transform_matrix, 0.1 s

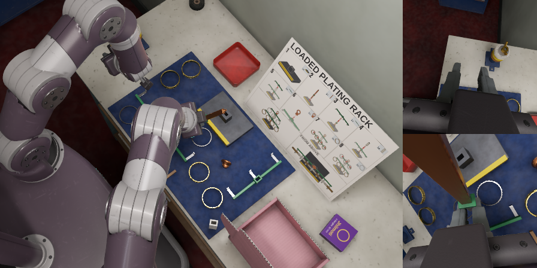R 470 112 122, 41 10 -91, -39 -88 -27, 13. L 377 380 255, 3 69 -73, 100 -3 1, 32. Base. Camera 165 -273 1387, 21 26 -94, 78 -62 1
right matrix: 0.823 -0.393 0.410 0.470 -0.469 -0.877 0.100 0.112 0.320 -0.275 -0.907 0.122; gripper: 0.013
left matrix: 0.018 0.999 0.029 0.377 0.728 -0.033 0.685 0.380 0.686 0.008 -0.728 0.255; gripper: 0.032
base: 0.000 0.000 0.000

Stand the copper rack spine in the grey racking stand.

right matrix: 0.826 -0.282 0.488 0.487 -0.352 -0.934 0.057 0.107 0.440 -0.219 -0.871 0.129; gripper: 0.000
left matrix: 0.018 0.999 0.028 0.377 0.728 -0.033 0.685 0.380 0.685 0.008 -0.728 0.255
